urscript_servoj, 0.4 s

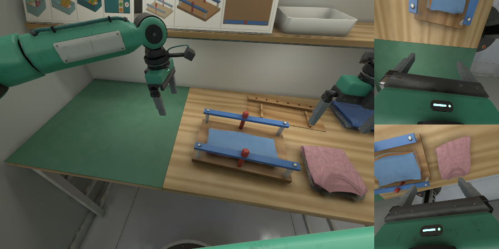R joints 97 86 -73 123 -72 111 -118, 385 -435 214, -7 3 -100, -35 -94 0, 110. L joints 103 22 -90 93 107 -87 -38, 568 9 187, -4 -13 -99, -94 34 0, 110. Torso joints 542. Base. Head -6 46. Camera 135 -10 514, 69 -7 -72, -10 -99 0
servoj([1.6947, 1.4965, -1.2727, 2.1509, -1.2539, 1.9460, -2.0649]) # right
rq_move(1) # right
servoj([1.7930, 0.3881, -1.5742, 1.6308, 1.8628, -1.5227, -0.6650]) # left
rq_move(0) # left
set_torso([0.542])
set_base([0.000, 0.000, 0.0000])
set_head([-0.1002, 0.7996])

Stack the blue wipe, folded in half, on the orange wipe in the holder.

halt
